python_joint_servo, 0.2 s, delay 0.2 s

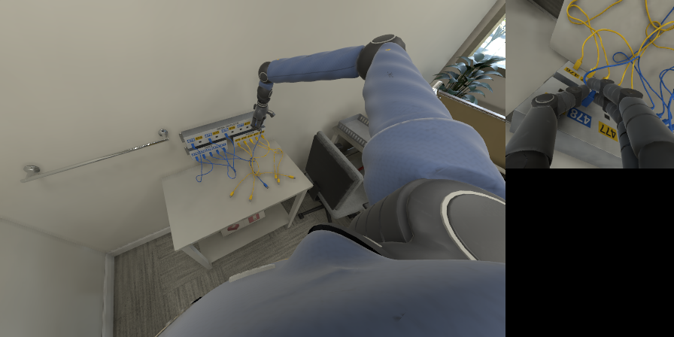R joints 95 50 -113 81 -61 -1 2, 904 -479 240, 21 0 -98, -49 87 -10, 0, tips 0 -11 176, 15 4 176, -15 15 180. Torso joints 891. Base. Head -27 51. Camera 124 -44 921, 56 -28 -78, -45 -89 0
arm.servo_j([1.650, 0.869, -1.980, 1.417, -1.057, -0.013, 0.039])
arm.gripper.move(0.000)
arm.move_thumb(0.000, -0.011, 0.176)
arm.move_index(0.015, 0.004, 0.176)
arm.move_middle(-0.015, 0.015, 0.180)
torso.move(0.891)
base.move(0.000, 0.000, 0.000)
head.move(-0.470, 0.889)

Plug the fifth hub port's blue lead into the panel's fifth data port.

arm.servo_j([1.713, 0.917, -1.991, 1.511, -1.092, -0.020, 0.068])
arm.gripper.move(0.026)
arm.move_thumb(0.000, -0.026, 0.177)
arm.move_index(0.015, 0.026, 0.179)
arm.move_middle(-0.015, 0.024, 0.178)
base.move(0.000, 0.000, 0.002)
